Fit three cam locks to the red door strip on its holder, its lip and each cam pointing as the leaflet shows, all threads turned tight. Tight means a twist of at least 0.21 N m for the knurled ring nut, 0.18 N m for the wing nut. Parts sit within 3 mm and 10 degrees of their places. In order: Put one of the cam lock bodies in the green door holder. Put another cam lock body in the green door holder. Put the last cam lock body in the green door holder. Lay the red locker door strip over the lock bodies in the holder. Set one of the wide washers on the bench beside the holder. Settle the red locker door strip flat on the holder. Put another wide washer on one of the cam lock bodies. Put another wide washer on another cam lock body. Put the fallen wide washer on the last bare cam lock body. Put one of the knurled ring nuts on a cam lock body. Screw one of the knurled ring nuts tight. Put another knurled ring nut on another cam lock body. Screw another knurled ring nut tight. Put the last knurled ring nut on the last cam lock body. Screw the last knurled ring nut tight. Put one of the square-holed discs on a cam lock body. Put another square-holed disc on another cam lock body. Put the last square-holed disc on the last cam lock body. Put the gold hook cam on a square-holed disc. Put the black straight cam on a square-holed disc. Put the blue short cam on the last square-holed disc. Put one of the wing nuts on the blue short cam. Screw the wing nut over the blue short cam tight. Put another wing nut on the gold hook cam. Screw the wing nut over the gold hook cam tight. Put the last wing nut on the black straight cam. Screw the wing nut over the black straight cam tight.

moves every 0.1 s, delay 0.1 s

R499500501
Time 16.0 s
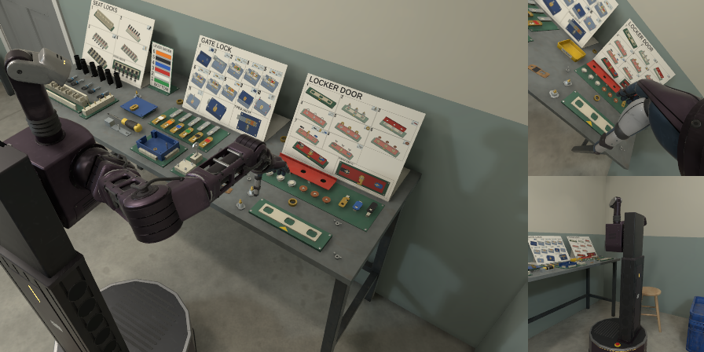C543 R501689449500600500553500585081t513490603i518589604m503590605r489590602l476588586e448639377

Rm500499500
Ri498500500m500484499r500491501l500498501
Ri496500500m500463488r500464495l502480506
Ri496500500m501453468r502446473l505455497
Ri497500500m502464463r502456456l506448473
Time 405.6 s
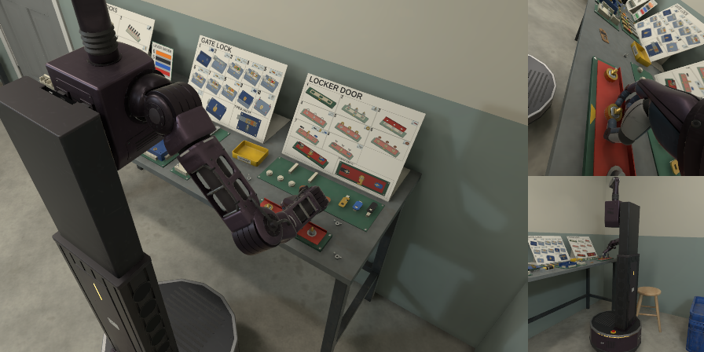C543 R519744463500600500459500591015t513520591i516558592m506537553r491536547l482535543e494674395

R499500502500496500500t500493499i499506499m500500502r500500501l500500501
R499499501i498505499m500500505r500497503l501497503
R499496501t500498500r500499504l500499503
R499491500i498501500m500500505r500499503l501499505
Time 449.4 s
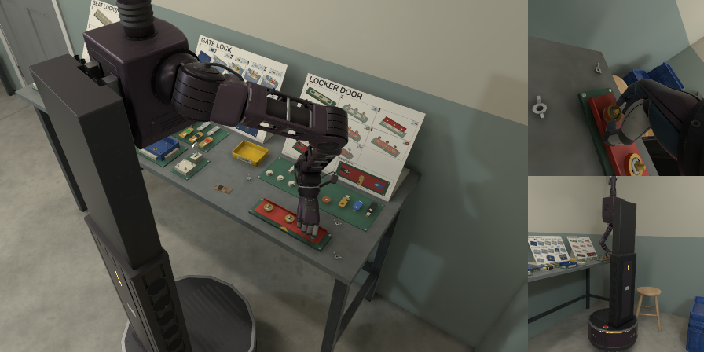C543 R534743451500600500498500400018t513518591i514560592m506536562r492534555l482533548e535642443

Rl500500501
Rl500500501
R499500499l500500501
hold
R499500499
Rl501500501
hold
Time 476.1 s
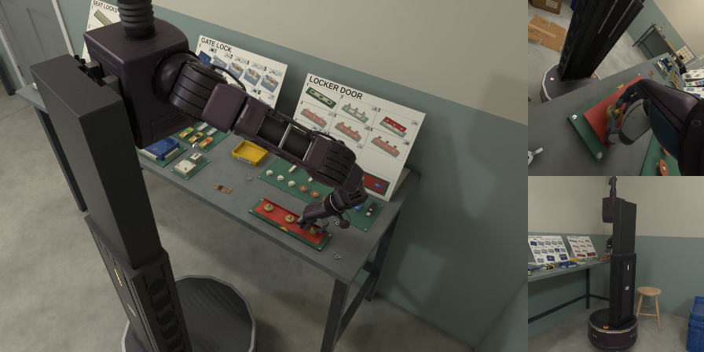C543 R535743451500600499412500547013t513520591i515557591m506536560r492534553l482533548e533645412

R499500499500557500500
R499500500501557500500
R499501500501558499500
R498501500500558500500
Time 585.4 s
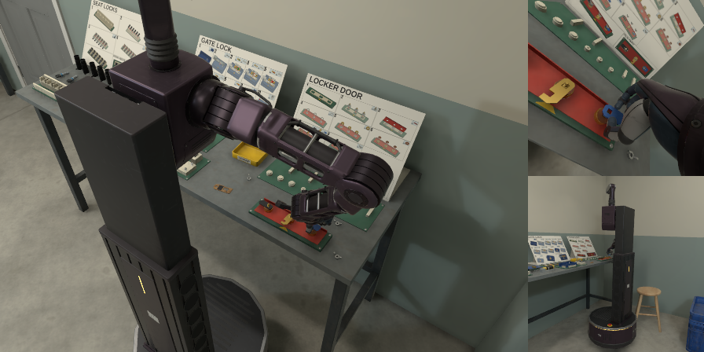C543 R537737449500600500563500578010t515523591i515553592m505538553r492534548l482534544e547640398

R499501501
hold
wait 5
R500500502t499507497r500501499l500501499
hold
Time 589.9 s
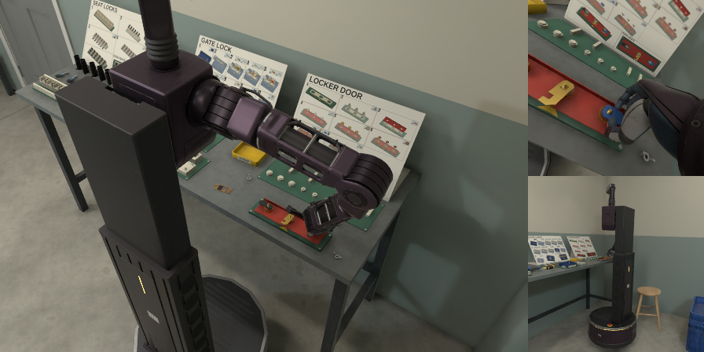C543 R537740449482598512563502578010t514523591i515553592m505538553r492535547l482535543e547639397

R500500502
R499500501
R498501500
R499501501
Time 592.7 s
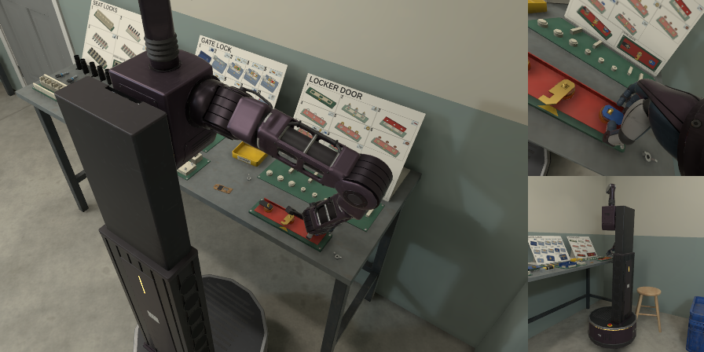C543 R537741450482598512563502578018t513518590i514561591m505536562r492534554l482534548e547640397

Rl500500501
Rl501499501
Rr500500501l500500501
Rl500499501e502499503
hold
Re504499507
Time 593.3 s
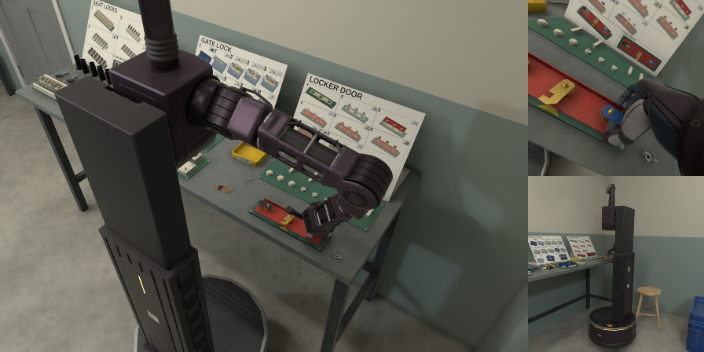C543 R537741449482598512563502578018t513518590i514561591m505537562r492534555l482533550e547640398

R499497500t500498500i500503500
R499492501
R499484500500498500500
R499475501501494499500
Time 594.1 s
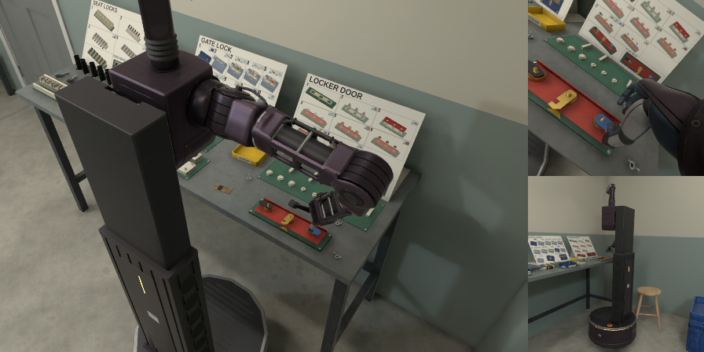C543 R537728449482598511541498591022t513516590i514564591m505537562r492534555l482532550e541629387

R505492496499484497500
R503494499500487498500
R500494502502488499500e480514480
R498493503503487500500
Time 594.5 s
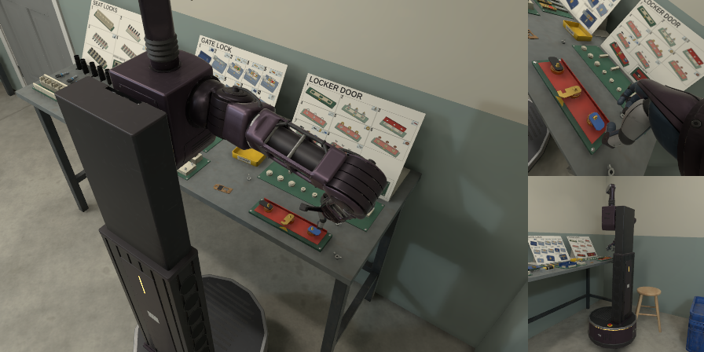C543 R539725448484598506520497598022t513516590i514564591m505537562r492534555l482532550e534633380

R502491501502484498500
R508491498501475496500e498504499
R513489495501466495500e507499507
R516490493502462493500e514493513
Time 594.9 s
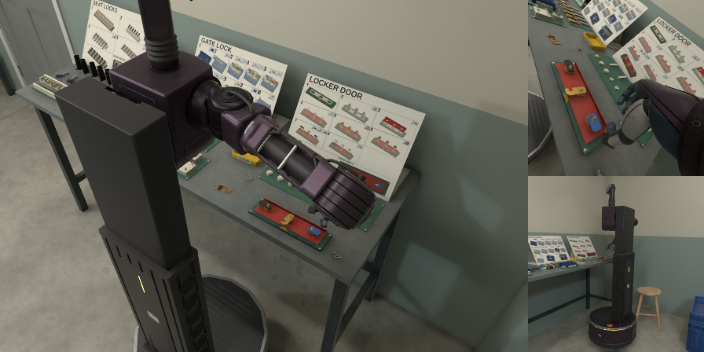C543 R541722447485599505491494599022t513516590i514564591m505537562r492534555l482532550e534633380

R516492492501462493500e517493517
R516494493501465493500e517493517
R515494493500469493500e515494515
R513495493500475494500e511496512
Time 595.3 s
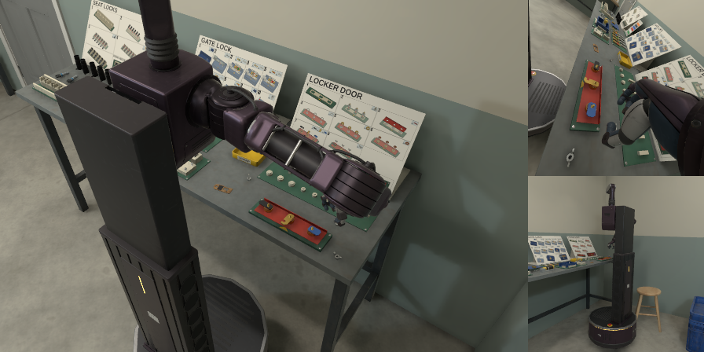C543 R548719444494600502444495583022t513516590i514564591m505537562r492534555l482532550e540630386

R511496494499481495500
R508497496499488497500
R505498498499493498500
hold
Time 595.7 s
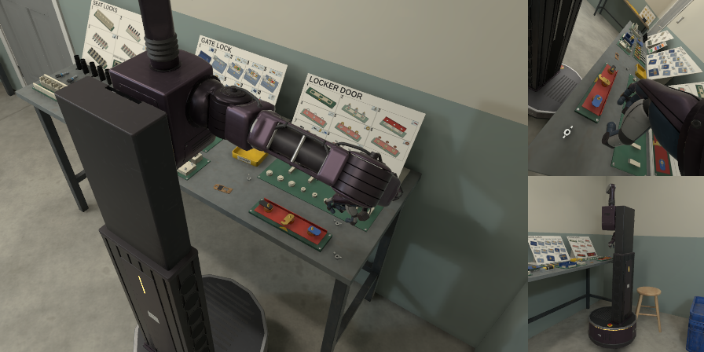C543 R552717441499600500426499567022t513516590i514564591m505537562r492534555l482532550e542629389

hold
R500500501500500500500
hold
hold
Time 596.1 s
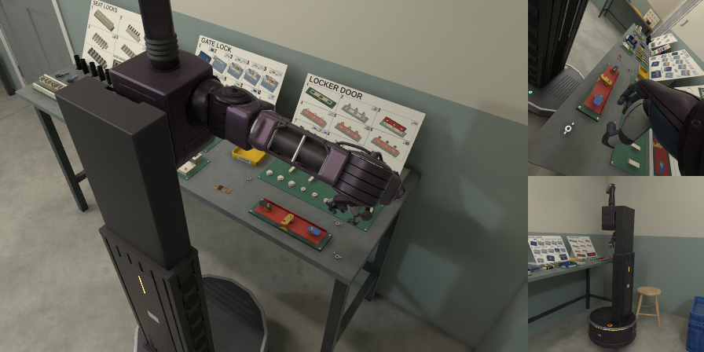C543 R553717441500600500425500566022t513516590i514564591m505537562r492534555l482532550e542630389

hold
R499496501
R499490501e499491499
R499482500e500483499
R499475500e499478498
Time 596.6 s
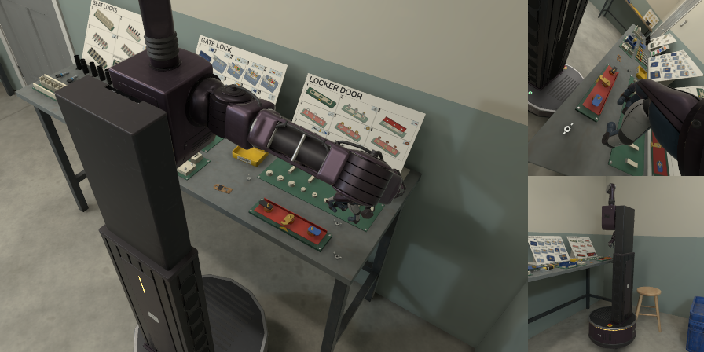C543 R553713441500600500425500566022t513516590i514564591m505537562r492534555l482532550e542626388

R499476501e499479498
R499478501e499481499
R499482500e500482500
R499481501e500482500
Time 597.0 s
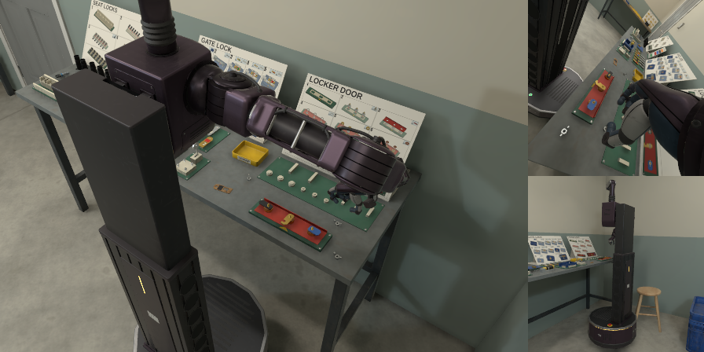C543 R553704441500600500425500566022t513516590i514564591m505537562r492534555l482532550e541618388

R499482501e500482501
R499481501e500481500
R499480501e500481501
R499484501e502480503
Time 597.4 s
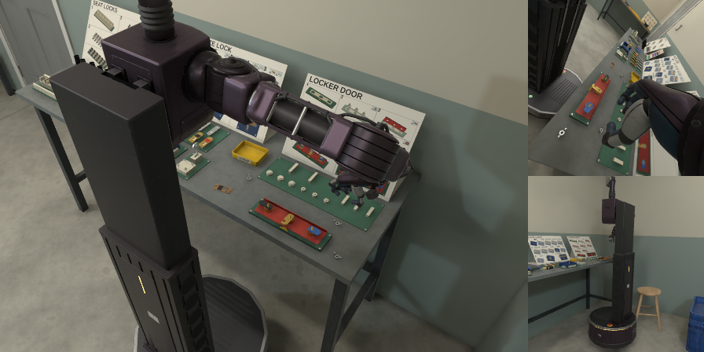C543 R553697441500600500425500566022t513516590i514564591m505537562r492534555l482532550e541611388

R499491501e503486504
hold
hold
hold
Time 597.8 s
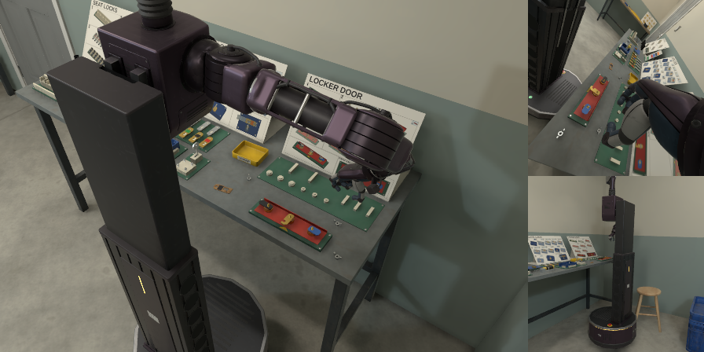C543 R553695441500600500425500566022t513516590i514564591m505537562r492534555l482532550e542607389

hold
hold
B500500491
B500500477
B500500466
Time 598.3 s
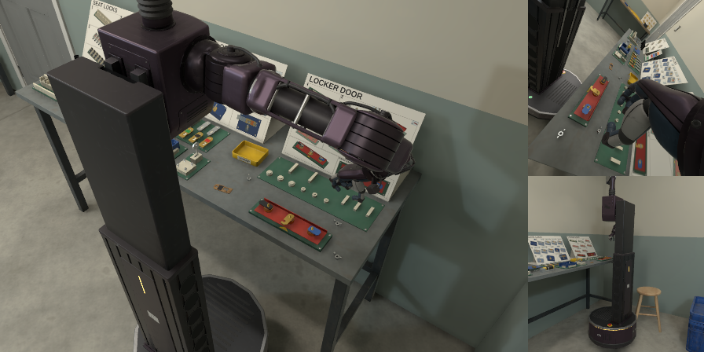C543 R552695439500600500426500567022t513516590i514564591m505537562r492534555l482532550e540607386

B500500469
B500500483
hold
hold
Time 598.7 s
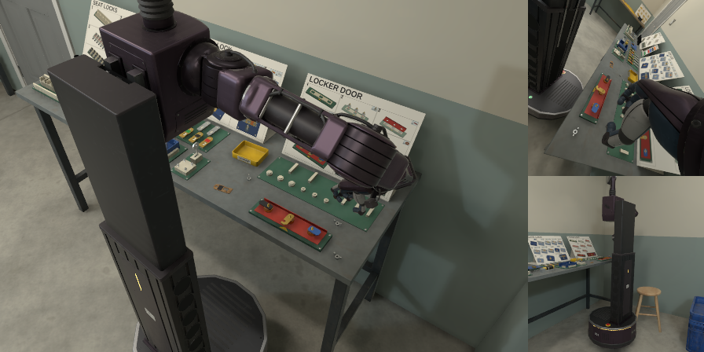C543 R551695430500600500431500572022t513516590i514564591m505537562r492534555l482532550e537607380

hold
hold
hold
hold
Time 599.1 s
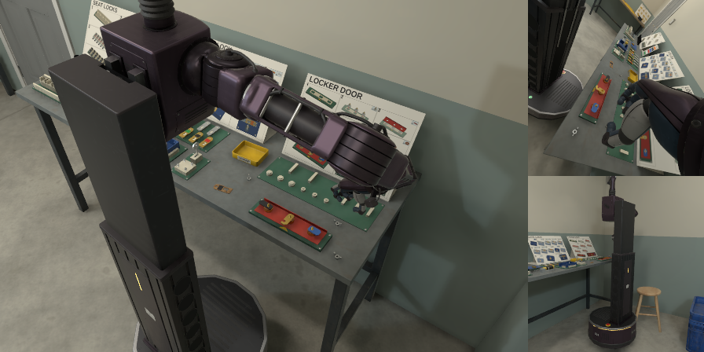C543 R552695431500600500431500572022t513516590i514564591m505537562r492534555l482532550e537607380

hold
hold
R499504501
R499510501
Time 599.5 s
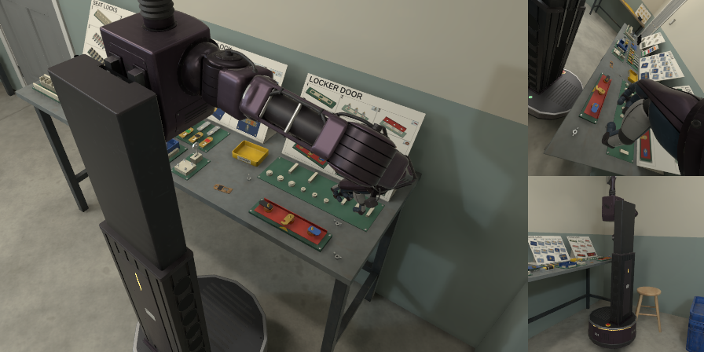C543 R552695431500600500431500572022t513516590i514564591m505537562r492534555l482532550e537607380

R499521501
R500531501
R500543501
R500551501e518524532
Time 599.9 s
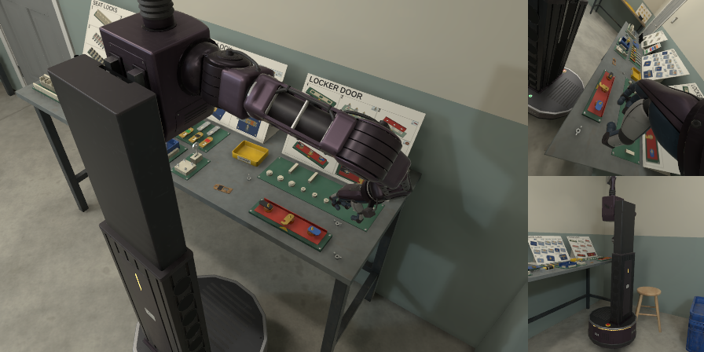C543 R552707431499600500431499572022t513516590i514564591m505537562r492534555l482532550e543611388

R499556501500499499500
R498556500
R499551501
R499546500
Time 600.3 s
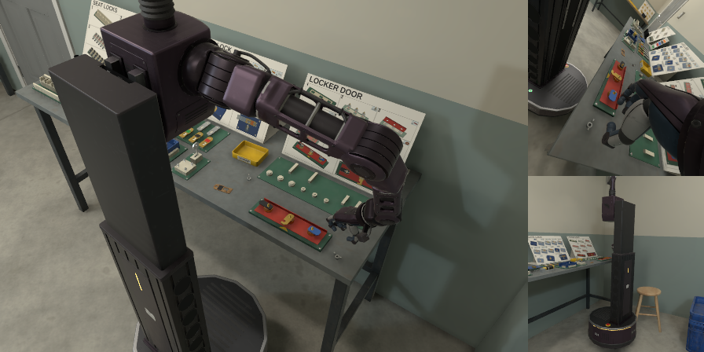C543 R552729431499600500430499572022t513516590i514564591m505537562r492534555l482532550e548626401

R499537501
R499528501
R499519501
R499511500
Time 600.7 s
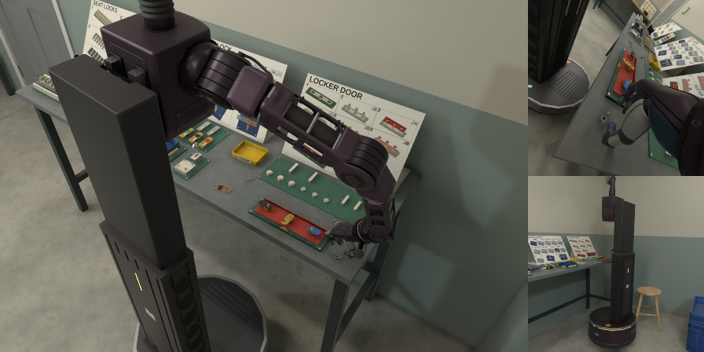C543 R552742431499600500430499572022t513516590i514564591m505537562r492534555l482532550e545638408

R499505500
hold
hold
R500499501
hold
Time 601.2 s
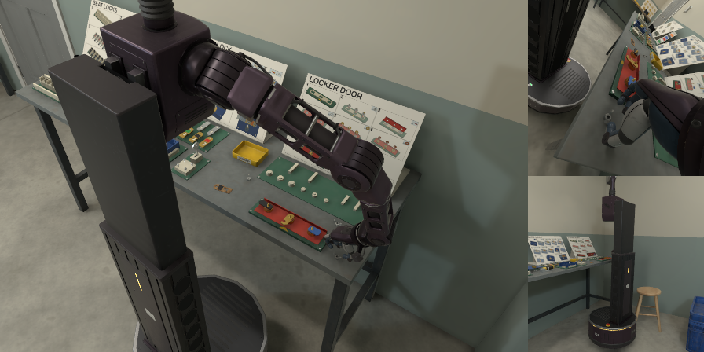C543 R552743431500600500430500572022t513516590i514564591m505537562r492534555l482532550e545639408

hold
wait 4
R499502501
R499506501
R498509501
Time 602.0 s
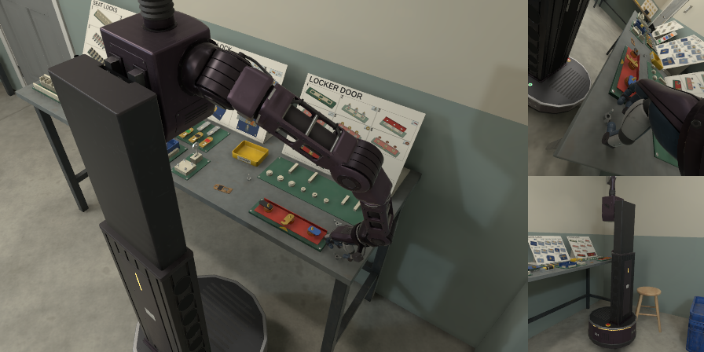C543 R552745431500600500430500572022t513516590i514564591m505537562r492534555l482532550e545640409

R499510501
R499508501
R499505501
hold
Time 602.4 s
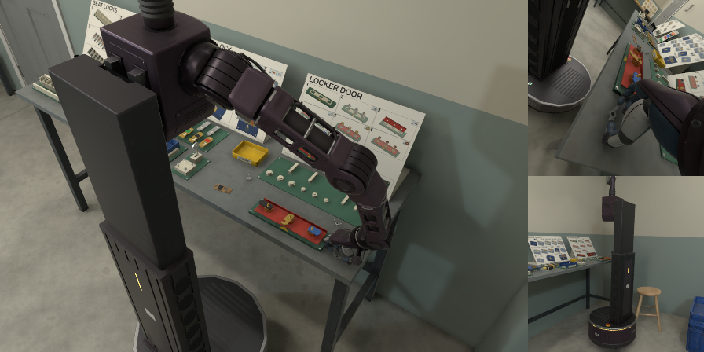C543 R552748431500600500430500572022t513516590i514564591m505537562r492534555l482532550e543644411

R499501500
hold
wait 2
Rt501505500i500495500
hold
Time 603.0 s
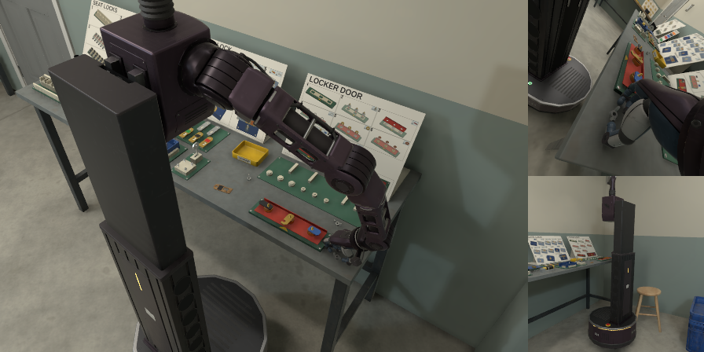C543 R552748431500600500430500572022t513516590i514563591m505537562r492534555l482532550e543645412

Ri500495500
Ri501495500
Ri501495500
Rt499499500i500499499
